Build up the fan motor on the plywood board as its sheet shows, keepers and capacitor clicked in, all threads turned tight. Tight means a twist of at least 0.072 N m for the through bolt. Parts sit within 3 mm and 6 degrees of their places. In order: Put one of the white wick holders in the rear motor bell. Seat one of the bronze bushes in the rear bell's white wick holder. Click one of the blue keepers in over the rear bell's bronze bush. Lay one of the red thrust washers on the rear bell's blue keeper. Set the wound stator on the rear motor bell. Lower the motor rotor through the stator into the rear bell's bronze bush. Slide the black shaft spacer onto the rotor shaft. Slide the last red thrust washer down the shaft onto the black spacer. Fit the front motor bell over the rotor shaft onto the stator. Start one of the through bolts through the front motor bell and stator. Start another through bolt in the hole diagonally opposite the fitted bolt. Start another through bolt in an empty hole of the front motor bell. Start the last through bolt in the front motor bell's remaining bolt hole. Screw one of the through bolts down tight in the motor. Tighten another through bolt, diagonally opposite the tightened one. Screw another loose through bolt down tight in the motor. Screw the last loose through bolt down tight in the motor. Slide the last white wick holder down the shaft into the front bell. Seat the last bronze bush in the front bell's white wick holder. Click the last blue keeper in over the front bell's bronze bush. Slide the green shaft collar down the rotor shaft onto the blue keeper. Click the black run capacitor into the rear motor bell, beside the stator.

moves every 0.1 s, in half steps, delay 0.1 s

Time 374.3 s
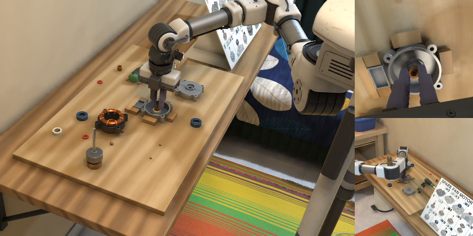C537 R504711546500600500593500464014e586638583

R500510500
hold
hold
hold
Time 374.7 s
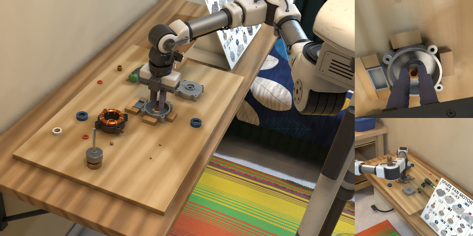C537 R504712546500600500593500464014e586639583

hold
hold
R500502500500502500510
hold
